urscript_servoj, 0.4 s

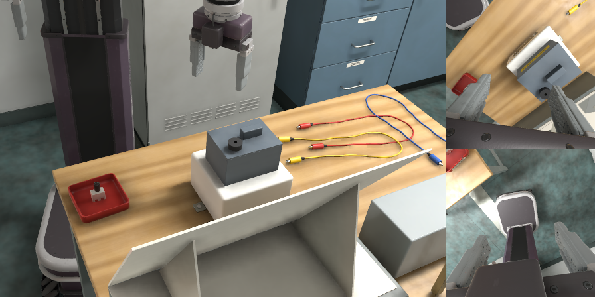R joints -19 11 27 116 0 27 19, 348 -86 291, -1 0 -100, 0 -100 0, 94. L joints 21 28 29 83 -1 40 -52, 464 343 270, 1 1 -100, 53 85 1, 82. Torso joints 906. Camera 1278 253 777, -76 10 -64, 8 99 7
servoj([-0.3400, 0.1866, 0.4642, 2.0213, 0.0072, 0.4787, 0.3333]) # right
rq_move(0) # right
servoj([0.3596, 0.4867, 0.5028, 1.4455, -0.0131, 0.6957, -0.9111]) # left
rq_move(33) # left
set_torso([0.906])

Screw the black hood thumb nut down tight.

servoj([-0.3394, 0.1882, 0.4640, 2.0193, 0.0073, 0.4787, 0.3326]) # right
servoj([0.3569, 0.3535, 0.5549, 1.5931, -0.0160, 0.6438, -0.3518]) # left
rq_move(0) # left
